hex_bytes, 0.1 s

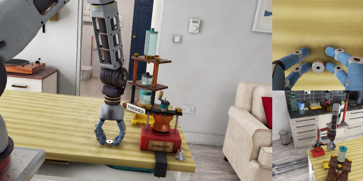R -59 440 863, 1 100 0, 100 -1 -1, 32, tips 18 -24 146, 18 24 146, -18 25 146, -18 -24 146. Base. Camera 454, 3 26 96, 100 -10 0

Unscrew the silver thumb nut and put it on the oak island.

8028027C5800800800B63800800800800800800800800800800800800800800800
